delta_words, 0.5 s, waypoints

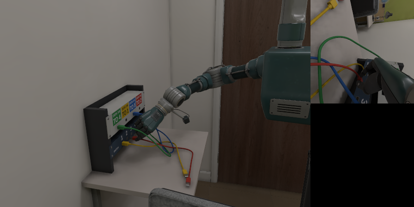R -86 417 885, -68 70 22, -31 1 -95, 3, tips 17 33 124, 16 58 126, 7 45 63, -10 43 56, -22 42 50. Base. Camera 503, -1 30 95, 100 4 0

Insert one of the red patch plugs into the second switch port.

R left 9 down 3 away 1 tipaway 1 cw 1 tipright 2 close 3t501513496i502487495m500500500r500499500l500500500 B500500500
